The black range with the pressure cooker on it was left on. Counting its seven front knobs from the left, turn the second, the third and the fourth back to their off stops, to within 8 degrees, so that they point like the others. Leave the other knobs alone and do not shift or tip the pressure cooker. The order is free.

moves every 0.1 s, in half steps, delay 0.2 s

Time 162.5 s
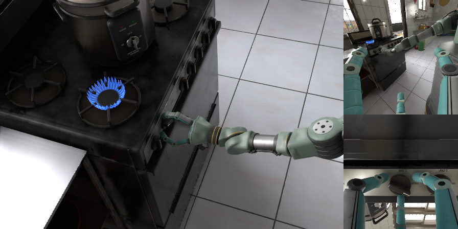C554 R467785447407500536469450419058t500463646i532518646m468519646e581753404 L603737296468507595587462532142t500582647i571459647m429459647e678774250

R505494503
R507494504
R507494504
hold
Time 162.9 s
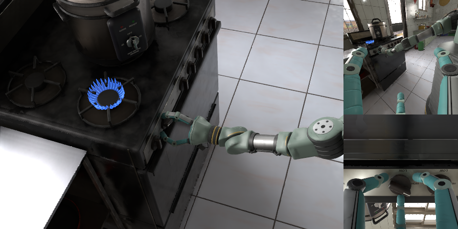C554 R467785447407500536469450419058t500463646i532518646m468519646e581753404 L603737296468507595587462532142t500582647i571459647m429459647e678773250

hold
R506496501t500504500i496498500m504497500
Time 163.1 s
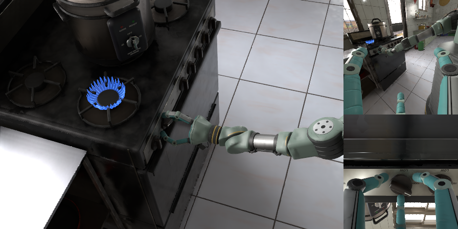C554 R467784448407500536468450419058t500463646i532518646m468519646e581753404 L603737296468507595587462532142t500582647i571459647m429459647e678773250

hold
Rt500504500i496498500
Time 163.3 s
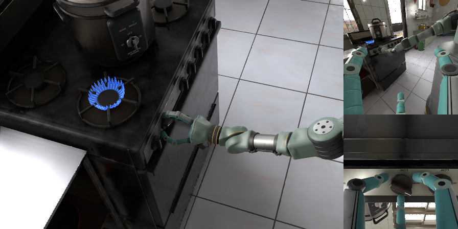C554 R467784448407500536469450419057t500463646i532518646m468519646e581753404 L603737296468507595587462532142t500582647i571459647m429459647e678773250

Rt500504500i496498500m504498500
Rt500504500i496498500m500501500
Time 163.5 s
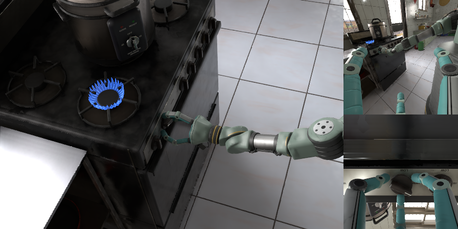C554 R467784448407500536469450419051t500466646i529517646m471517647e581753404 L603737296468507595587462532142t500582647i571459647m429459647e678773250

Rt500500501i499499500m501499500
Rt500508497i488493495m514492495
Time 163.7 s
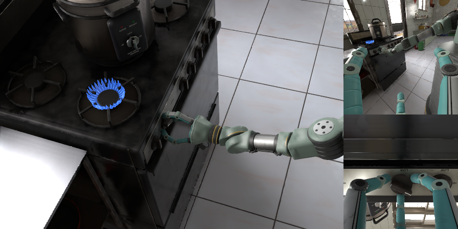C554 R467784448407500536469450419048t500469646i527516646m471516647e581753404 L603737296468507595587462532142t500582647i571459647m429459647e678773250

Rt500520492i474485487m528484487
Rt500528486i465480478m537479477
Rt500526487i467481479m535480478
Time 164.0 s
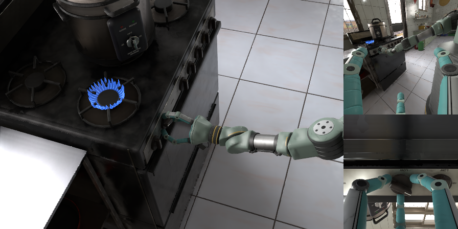C554 R467784448407500536469450419045t500470646i526515646m472515646e581753404 L603737296468507595587462532142t500582647i571459647m429459647e678773250

R505496503496500500500t500524488i468482480m534481479
R504494500483500507500t500523489i469482481m534481480
R504494500464500513500m534481479
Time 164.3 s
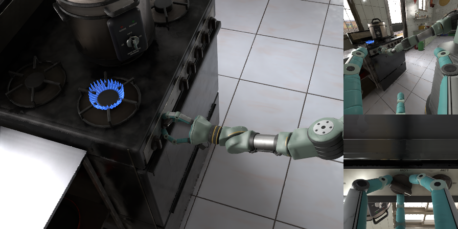C554 R467785448407500536469450419042t500472645i525514646m473515646e581753404 L603737296468507595587462532142t500582647i571459647m429459647e678773250

R504496500441500524500i468482480m534480479
R504496500422500530500
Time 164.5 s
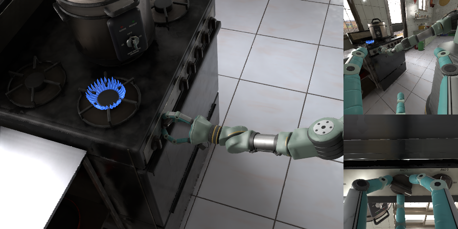C554 R467784448407501536469447421042t500472645i525514646m473516646e581753404 L603737296468507595587462532142t500582647i571459647m429459647e678773250

R504496500412500536500e496488512
R504496500413502534500t500523489i467483480
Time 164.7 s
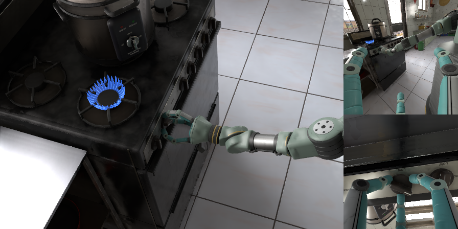C554 R467784448407501536473433431042t500472645i525513646m474516646e581752404 L603737296468507595587462532142t500582647i571459647m429459647e678773250

R504494500422502530500
R504494500436500524500
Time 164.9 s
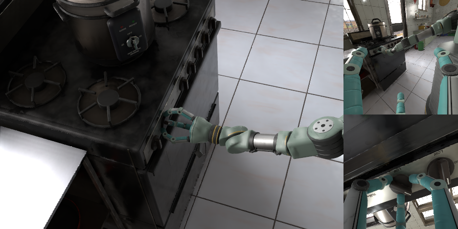C554 R467784448407500536481415452042t500472645i525513646m474516646e581752404 L603737296468507595587462532142t500582647i571459647m429459647e678774250

R504494500453500519500
R504494500463500515500
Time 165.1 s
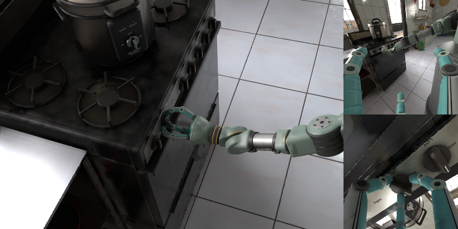C554 R467784447407500536490404476042t500472645i525514646m473516646e580750404 L603737296468507595587462532142t500582647i571459647m429459647e678774250

R504496500474500511500
R504496500483500507500
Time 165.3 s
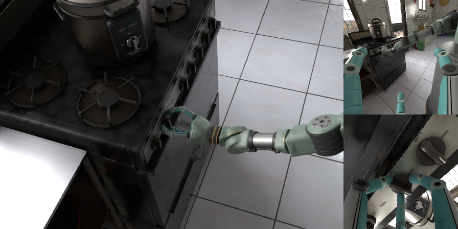C554 R467784447407501536496400492042t500472645i525514646m473515646e580749404 L603737296468507595587462532142t500582647i571459647m429459647e678774250

R504496500491500504500
Ri466484480
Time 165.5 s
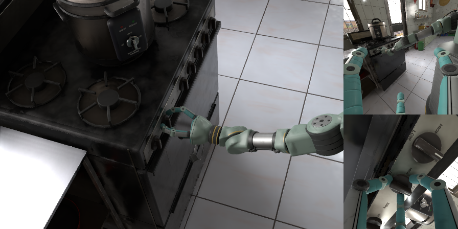C554 R467784447407500536500400502042t500472645i525514645m473515646e580749405 L603737296468507595587462532142t500582647i571459647m429459647e678774250

hold
hold
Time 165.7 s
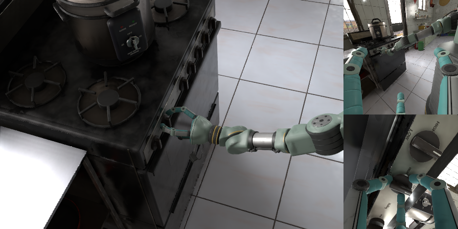C554 R467784447407500536501400505042t500472645i525513646m474516646e580749405 L603737296468507595587462532142t500582647i571459647m429459647e678774250

R507494499t500515494i476490489m523485488
R510494498t500504499i494497498m506496498
R521496495t500499500i501500500m499500500
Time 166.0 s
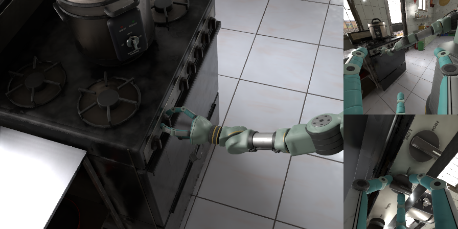C554 R467784447407500536502400505042t500472645i525513646m474516646e580749405 L603737296468507595587462532142t500582647i571459647m429459647e678774250

R533496488t500498500i502501500m498501500
R555494481t500497500i503502500m497502500e508484430
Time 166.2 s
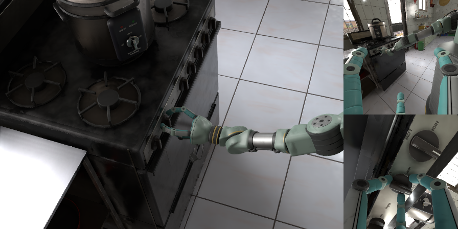C554 R467784447407500536502400505043t500471645i526513646m474516646e580749404 L603737296468507595587462532142t500582647i571459647m429459647e678774250

R569490474t500494500i506504500m495503500
R587486470t500487501i512508501m489506500
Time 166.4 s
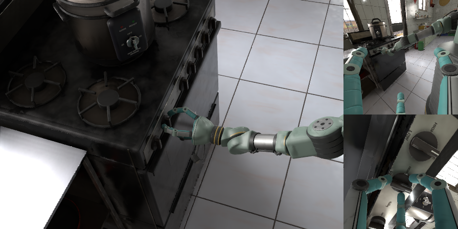C554 R469785446407500536502400505044t500471645i526513646m473516646e580749400 L603737296468507595587462532142t500582647i571459647m429459647e678774250

R596482466t500488501m490505500
R593476466t500491501
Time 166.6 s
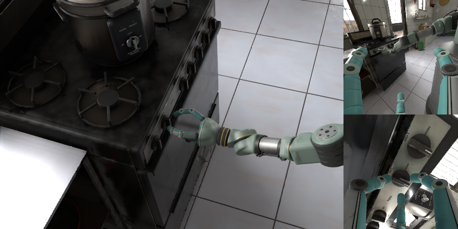C554 R475784444407500536502400505050t500468645i529515646m471518646e581746392 L603737296468507595587462532142t500582647i571459647m429459647e678774250

R582474472t500495500i503503500e531474426
R562478480t500498500
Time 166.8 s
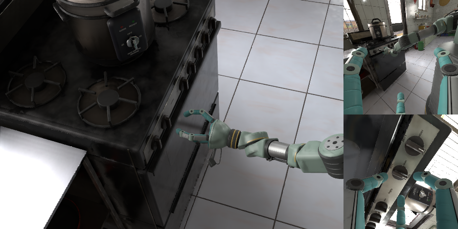C554 R483783441407500536502400506066t500459646i536520647m464521646e584744382 L603737296468507595587462532142t500582647i571459647m429459647e678774250

R545484487i501501500
R525492495
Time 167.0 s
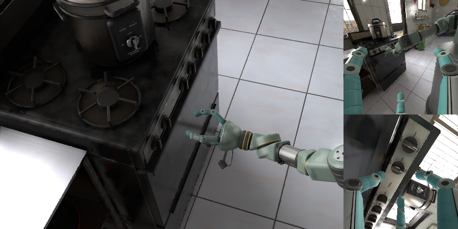C554 R491781438407500536502400506073t500456646i539522647m462523646e587742375 L603737296468507595587462532142t500582647i571459647m429459647e678774250

hold
hold
